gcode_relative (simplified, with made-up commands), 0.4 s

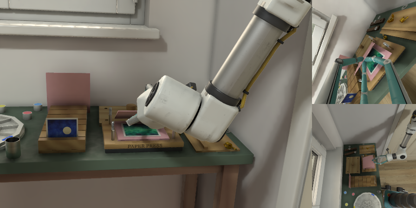R 375 -336 97, 91 20 -37, -36 -8 -93, 0, tips 0 -6 200, 5 4 199, -5 4 200. Base. Camera -451 -380 380, 95 2 -30, 4 -100 5

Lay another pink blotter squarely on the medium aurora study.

G91 G1 X-9.1 Y-1.8 Z-22.0 A0.1 B0.4 C0.1 S0.0
